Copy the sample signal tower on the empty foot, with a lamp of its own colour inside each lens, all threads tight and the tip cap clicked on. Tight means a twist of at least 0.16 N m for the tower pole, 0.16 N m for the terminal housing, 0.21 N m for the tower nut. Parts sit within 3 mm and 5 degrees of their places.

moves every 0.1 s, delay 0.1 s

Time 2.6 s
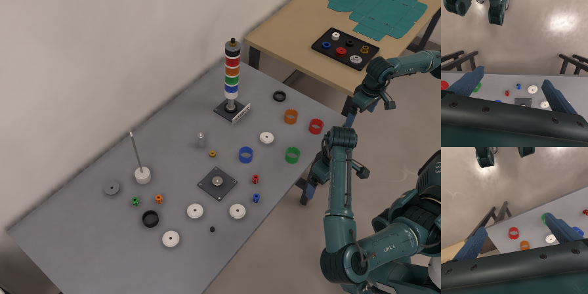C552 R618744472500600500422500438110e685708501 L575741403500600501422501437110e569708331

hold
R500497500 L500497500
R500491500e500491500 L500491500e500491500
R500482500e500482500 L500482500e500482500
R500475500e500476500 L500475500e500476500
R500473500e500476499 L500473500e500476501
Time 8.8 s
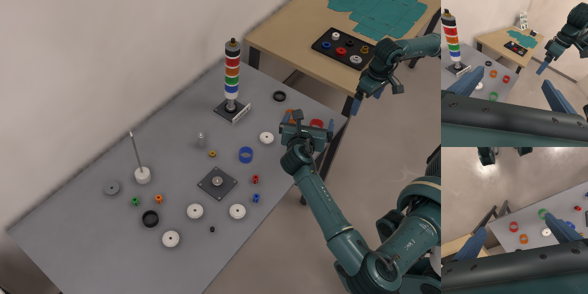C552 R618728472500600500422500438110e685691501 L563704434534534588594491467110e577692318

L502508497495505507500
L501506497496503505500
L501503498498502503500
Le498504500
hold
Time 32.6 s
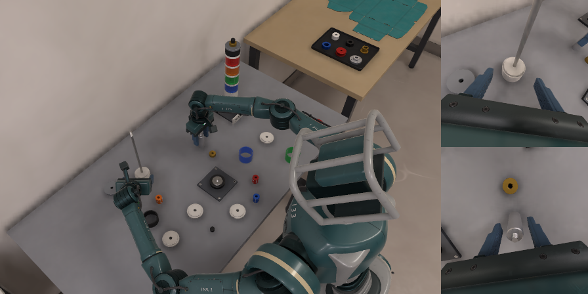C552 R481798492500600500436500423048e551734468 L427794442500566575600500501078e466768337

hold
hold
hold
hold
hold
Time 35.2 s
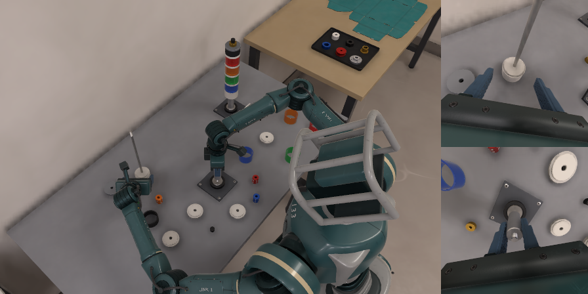C552 R497786446499600500500500400025e564722478 L427794442500566575600500501078e466768337

R500512499
R500508500500504501500
R500504500500522501500
R500501500500541500500
R500501500500551500500
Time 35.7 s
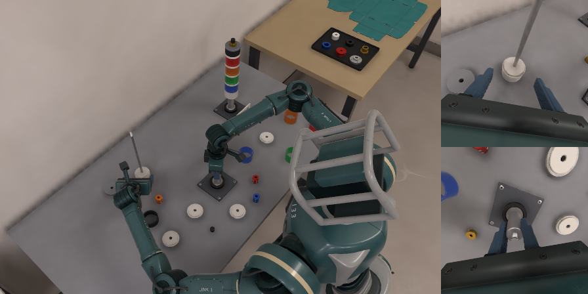C552 R497791446499600500479500402025e564724478 L427794442500566575600500501078e466768337

R500501500500553500500e498495498
R500501500500554500500
R500501500500554500500
R499501500500554500500
R499501500500554500500
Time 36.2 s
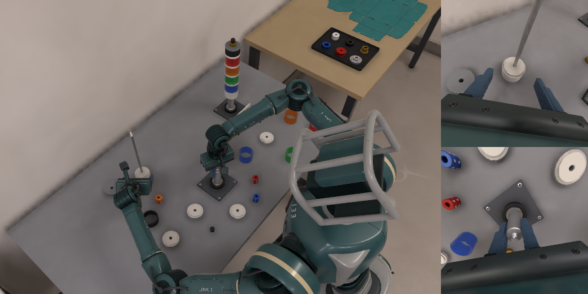C552 R497791446499600501412500453025e564722478 L427794442500566575600500501078e466768337

R499501500500554500500e498492497
R499501500500554500500
R499501500500554500500
R499501500500554500500
R499501500500553500500
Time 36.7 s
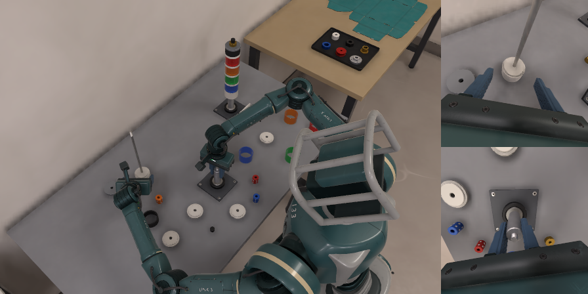C552 R497791446500600501417499555025e563719477 L427794442500566575600500501078e466768337

R499501500500553500500
R499501500500554500500
R499501500500554500500
R499501500500554500500e497492496
R499501500500554500500
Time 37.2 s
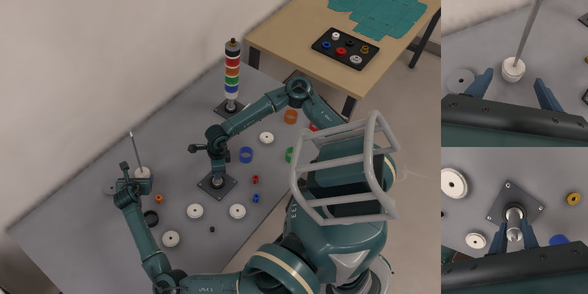C552 R497791446500600501499499600025e563717476 L427794442500566575600500501078e466768337

R499501500500554500500
R499501501500554500500
R499501501500554500500
R499501501500554500500
R499501501500554500500
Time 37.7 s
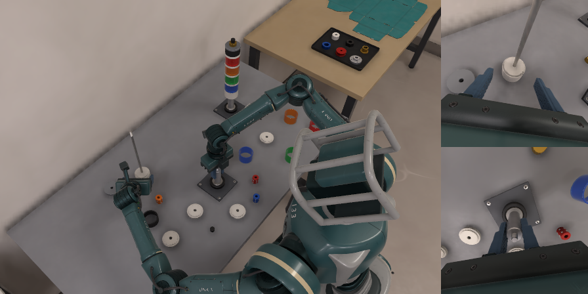C552 R497791446500600500576500565025e562713475 L427794442500566575600500501078e466768337

R499501501500554500500
R499501501500554500500e498488494
R499501501500554500500
R499501501500554500500
R499501501500550500511
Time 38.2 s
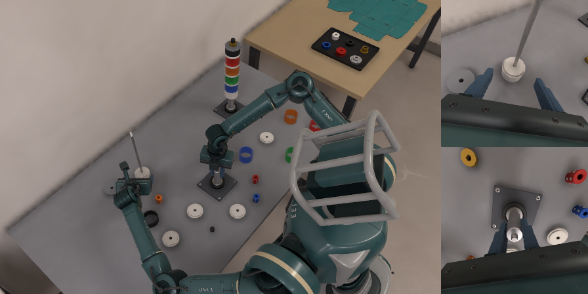C552 R497791446500600500596500472025e562708472 L427794442500566575600500501078e466768337

R499501501500532500500
hold
hold
R501500500500496500500
R500500499501478500500
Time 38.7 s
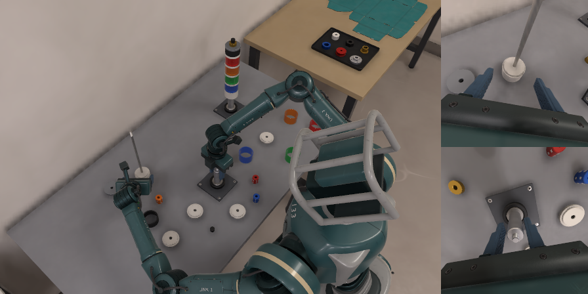C552 R496791446499600500573500432036e561706471 L427794442500566575600500501078e466768337

R500500499501459500500
R499500499500449499500
R500500500500447499500
R500500500500446500500
R500499500500446501500
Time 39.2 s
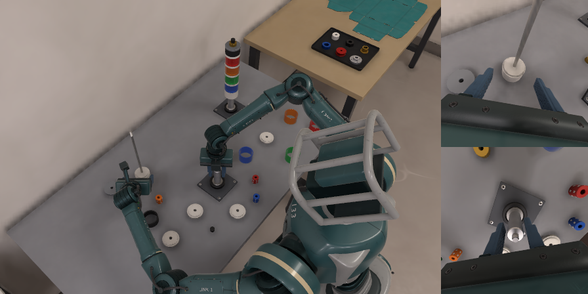C552 R496791446500600500600500493036e561710473 L427794442500566575600500501078e466768337

R500500500500446500500
R500500500500447500500
R500500500500447500500e501505502
R501500500500446500500
R500500500500446500500
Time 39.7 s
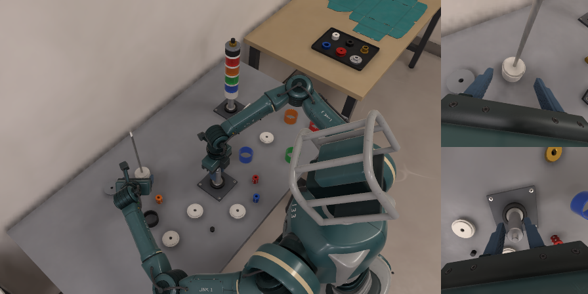C552 R496791446500600501554499584036e562714475 L427794442500566575600500501078e466768337

R500500500500447500500
R500501500500447500500
R500500500500446500500e501504502
R500500501500446500500
R500500501500447500500
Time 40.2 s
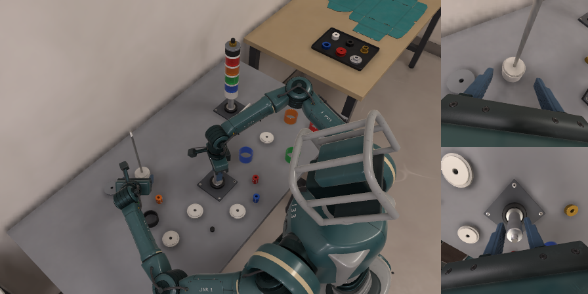C552 R496791446500600501460499592036e563718476 L427794442500566575600500501078e466768337

R501501500500447499500
R500500500500447499500
R500500500499446500500
R500500501500446500500e501502501
R500500500500446500500
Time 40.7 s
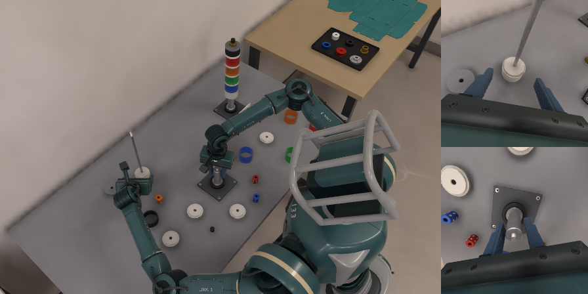C552 R497791446500600500402500519036e563721477 L427794442500566575600500501078e466768337

R499500499500447500500
R499500500500447500500
R500500500500450500500
R500500500500468500500
hold
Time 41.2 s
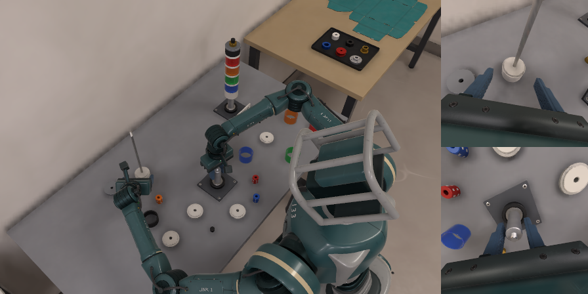C552 R496791446500600501422500438036e563723478 L427794442500566575600500501078e466768337

hold
R500500500500500500500
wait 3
R501500500500500500480
hold
hold
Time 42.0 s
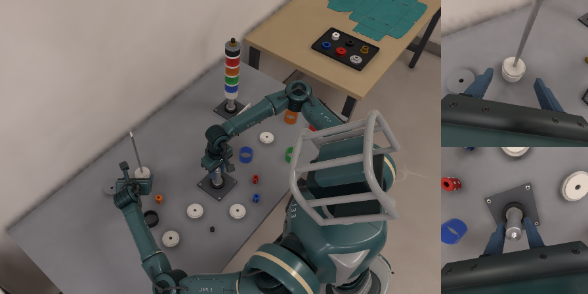C552 R497791446500600501429500430032e564723478 L427794442500566575600500501078e466768337

hold
R500500501500504499500
R500500501500522499500e500495499
R500500500500541500500
R500500500500551500500
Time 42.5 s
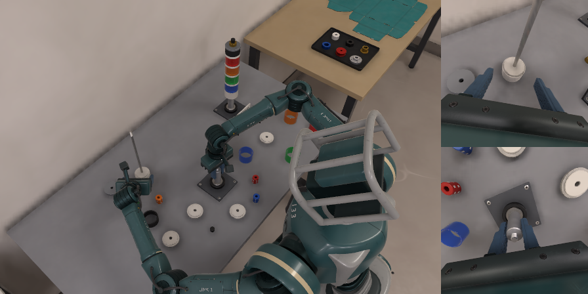C552 R497791446500600500421500439025e564723478 L427794442500566575600500501078e466768337

R500499500500554500500
R500499500500554500500
R500499500500554500500
R500499500500553500500e499493498
R500499500500553500500
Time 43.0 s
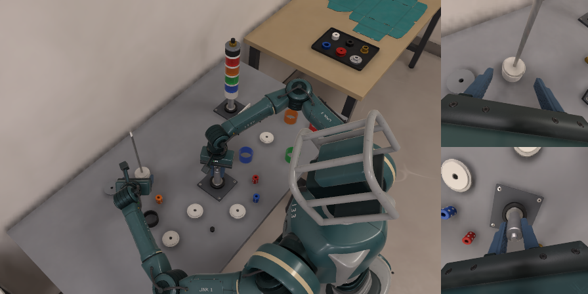C552 R497791446500600500402500520025e563721477 L427794442500566575600500501078e466768337

R500499500500554500500
R500499500500554500500
R500499500500553500500
R500499500500554500500e497491496
R500499500500554500500
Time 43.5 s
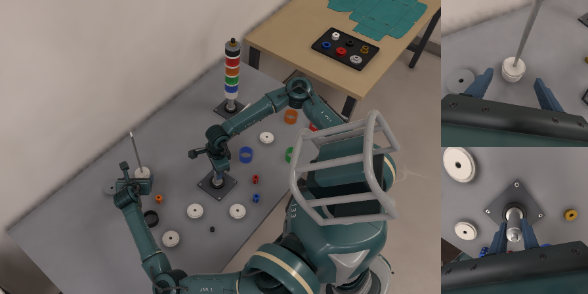C552 R497791446500600500471500596025e563718477 L427794442500566575600500501078e466768337

R500499500500554500500
R500499500500553500500
R500499500500554500500
R499499500500554500500
R499499500500554500500
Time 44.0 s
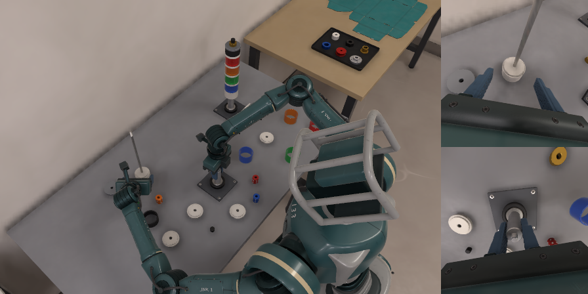C552 R497791446499600500563500578025e563714475 L427794442500566575600500501078e466768337

R499499500500553500500e498490495
R499499500500553500500
R499499500500553500500
R499499500500554500500
R499499500500554500500
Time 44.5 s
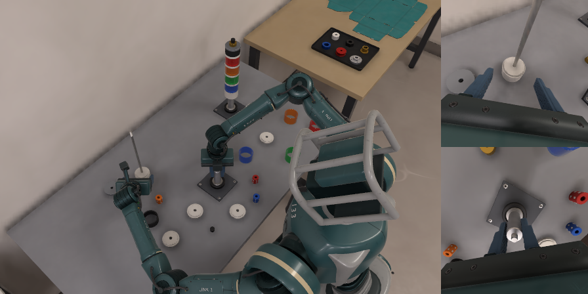C552 R497791446499600500600501492025e562710473 L427794442500566575600500501078e466768337

R499499500500550500511
R499499500500532500500
hold
R501501500500502499500
R501501500500496500500
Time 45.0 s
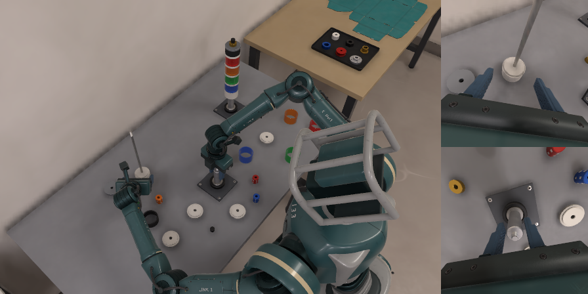C552 R496791446499600501573501432036e561707471 L427794442500566575600500501078e466768337

R500501500500478500500
R500500500500458500500
R500500500500447500500e501507504
R501500500499444500500
R501500500500444500500
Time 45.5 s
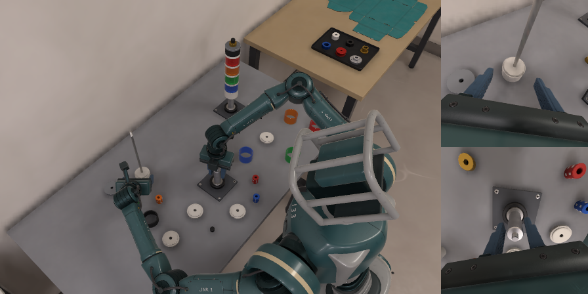C552 R496791446500600501597501475036e561709473 L427794442500566575600500501078e466768337

R500500500500445500500
R500500500500445500500
R500500500500445500500
R500500500500445500500
R500500500500445500500e501504502
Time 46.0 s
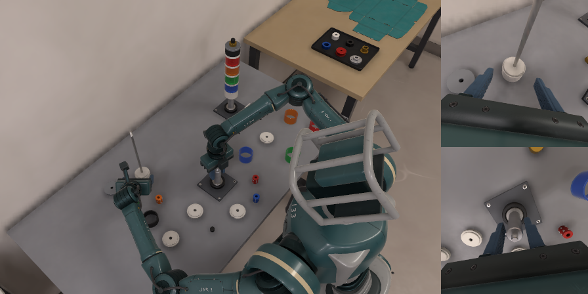C552 R497791446500600500573500569036e562714475 L427794442500566575600500501078e466768337

R500500500500445500500
R501500500500445500500
R501500500500445500500
R500500501500444500500
R500501500500445500500
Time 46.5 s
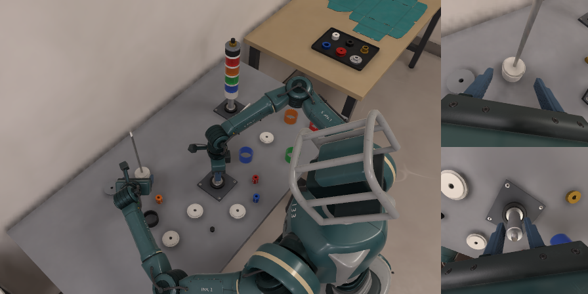C552 R497791446500600501491499600036e563717476 L427794442500566575600500501078e466768337

R500500501500445500500e502504502
R500500500499445500500
R500500500499445500500
R500500500500444500500
R500500500500444500500e499503500
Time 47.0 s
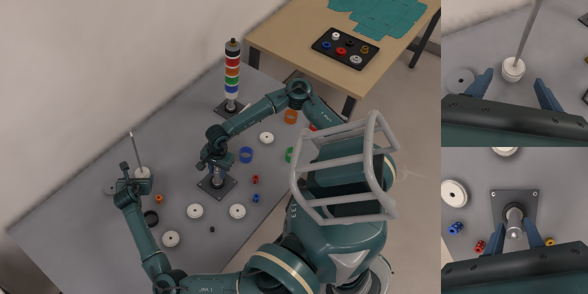C552 R497791446500600500407500537036e564721477 L427794442500566575600500501078e466768337

R499500500500445500500
R499500500500445500500
R500500500500445500500
R500500500500449500500
R500500500500467500500
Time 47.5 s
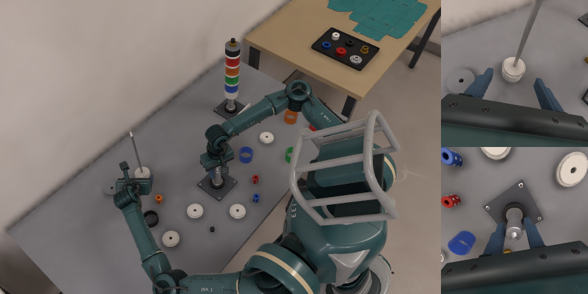C552 R497791446500600500419500441036e564723478 L427794442500566575600500501078e466768337

R500500500500487500500
hold
hold
R500501501500500500480
R500501501500504500500 L500502501
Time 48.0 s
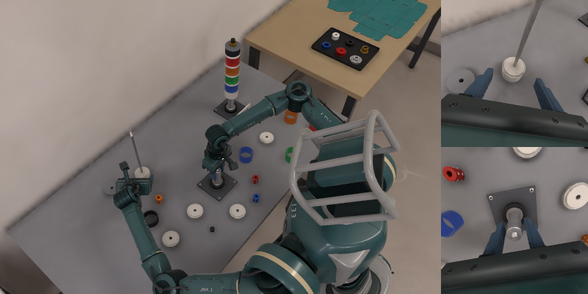C552 R497791446500600500440500420036e564724478 L427794442500566575600500501078e466768337

R500501501500523500500e500494499 L500510507499500500500
R500500502500543500500 L499520515
R500500501500553500500 L499526523498500500500
R500500501500555500500 L499527526
R500500501500556500500 L500520522499500500500
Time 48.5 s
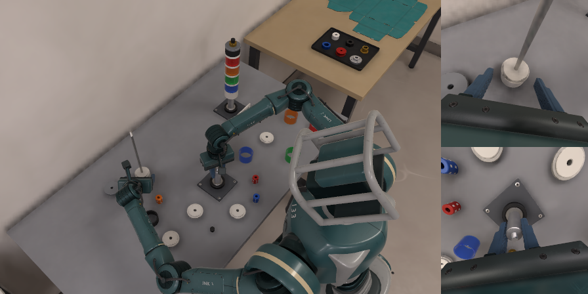C552 R497791446500600500405500469025e564722478 L427803449500568574600499500078e467769344

R500500501500556500500 L500512514
R500500501500556500500 L500505507
R500500501500555499500e499493498
R500500501500555500500 L499500500
R500500501500555500500
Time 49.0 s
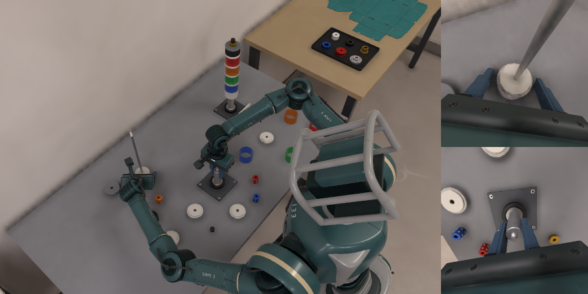C552 R497791446500600500423500564025e563720477 L427807454501568573600499500078e470768352

R499500501500556500500
R499500501500556500500
R499500501500556500500
R499500501500555500500e499492497
R499500501500555500500
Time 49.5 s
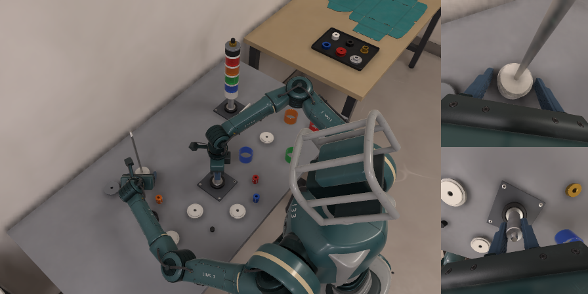C552 R497791446500600500513500599025e563718476 L427807454500568573600499500078e470768352

R499500501500556500500
R499500501500556500500
R499500502500555500500
R499500502500555500500e497491495
R499500502500556500500
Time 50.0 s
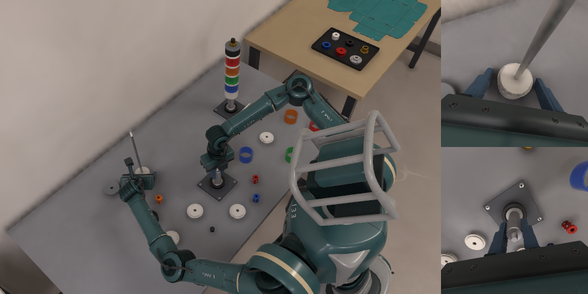C552 R497791446499600500585500552025e562714475 L427807454500568573600499500078e470768352

R499500502500556500500
R499500502500556500500
R499500502500555500500
R499500502500552500511
R499500502500533500500
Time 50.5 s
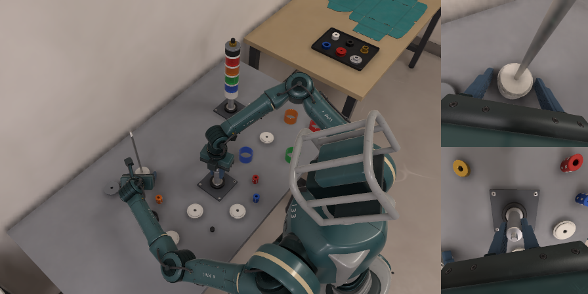C552 R496792446500600500585501447025e561709472 L427807454500568573600499500078e470768352

R500500502500513500500
hold
R500500500500496500500
R500500500500477500500
R500500500500457500500
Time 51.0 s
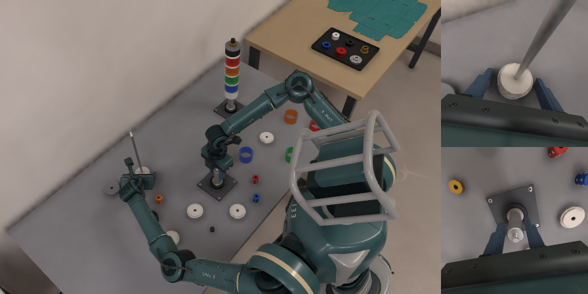C552 R496792447500600500576501435036e561708472 L427807454500568573600499500078e470768352

R500500500500446500500e500507503
R500500500500444500500
R500500499500445500500
R501500499500445500500
R500500500500444500500
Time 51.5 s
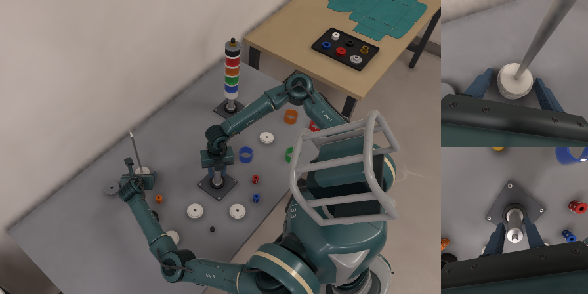C552 R496792446500600500597500525036e562712474 L427808454500568573600499500078e470768352

R500500501500444500500
R500501500500444500500
R500500500500444500500e501504502
R501500500500444500500
R500500500500445500500
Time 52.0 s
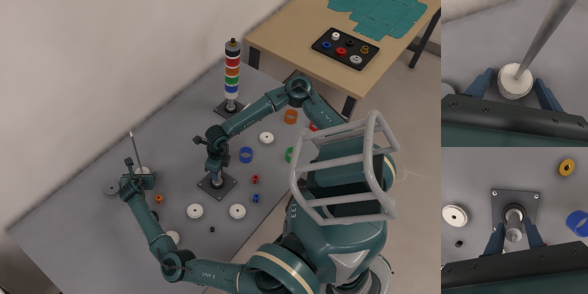C552 R497792447500600501529500596036e563716476 L427807454500568573600499500078e470768352

R500500500500445500500
R500500500500444500500
R500500500500444500500
R500500501500444500500e501503501
R500500500499445500500
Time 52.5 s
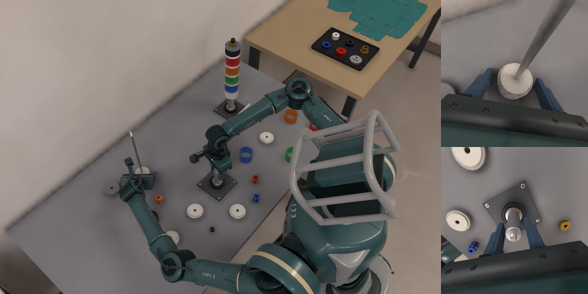C552 R497792447500600501442499581036e563720477 L427808454500568573600499500078e470768352

R500500500500444500500
R500500500500444500500
R500500501500444500500
R499500500500444500500
R500501500500445500500e499502500
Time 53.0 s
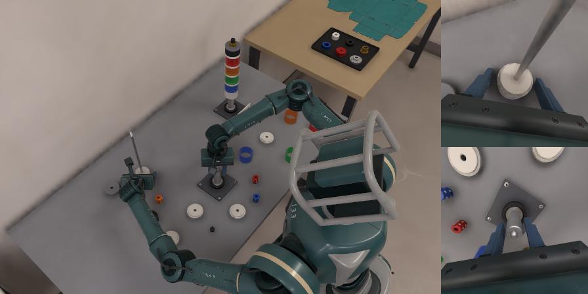C552 R497792447500600500401500484036e564722478 L427807454500568573600499500078e470768352

R500500500500444500500
R500500500500444500500
R500500500500444500500
R499500500500444500500
R500500500500444500500
